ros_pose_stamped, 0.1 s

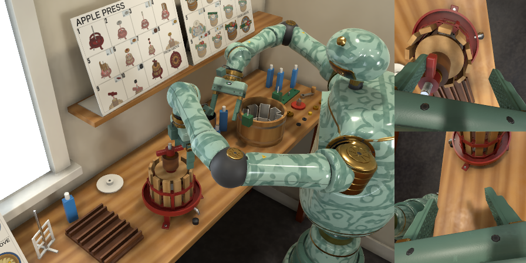R 451 -82 252, 8 60 -80, 99 -14 0, 72. L 521 151 244, 1 0 -100, -60 80 -1, 93. Base. Camera 225 1094 1057, 21 -78 -59, -96 -27 1
right_pose: {position: {x: 0.4514, y: -0.0822, z: 0.2520}, orientation: {x: -0.715, y: -0.622, z: -0.239, w: 0.211}}
right_gripper: {position: 0.0724}
left_pose: {position: {x: 0.5211, y: 0.1506, z: 0.2436}, orientation: {x: -0.319, y: 0.948, z: -0.004, w: 0.004}}
left_gripper: {position: 0.0935}
base: {forward: 0.0000, left: 0.0000, turn_left: 0.000}

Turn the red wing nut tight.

right_pose: {position: {x: 0.4490, y: -0.0808, z: 0.2532}, orientation: {x: -0.715, y: -0.622, z: -0.240, w: 0.209}}
left_pose: {position: {x: 0.5219, y: 0.1472, z: 0.2495}, orientation: {x: -0.311, y: 0.950, z: 0.001, w: -0.002}}
left_gripper: {position: 0.0900}
